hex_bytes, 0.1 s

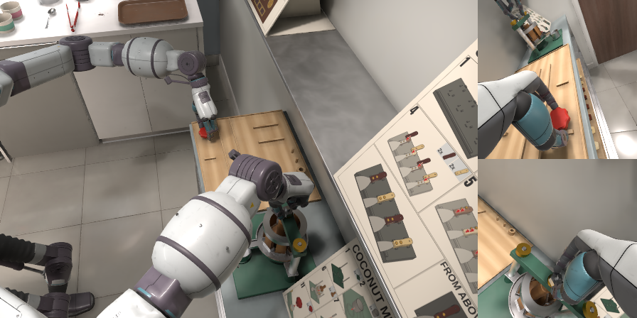R 139 805 528, 1 100 1, 90 -1 43, 12, tips 15 35 153, 25 79 155, 9 56 78. L -108 989 990, 1 100 -2, -50 2 86, 30, tips 21 -23 153, 22 -93 155, 9 -55 93. Base. Camera 1027, 1 76 65, 100 -2 0

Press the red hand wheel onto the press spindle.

7FF8017DD800800800E218027D98017F98287FE800800800800800800800800800E0F8057CA7FA8008237F4800800800800800800
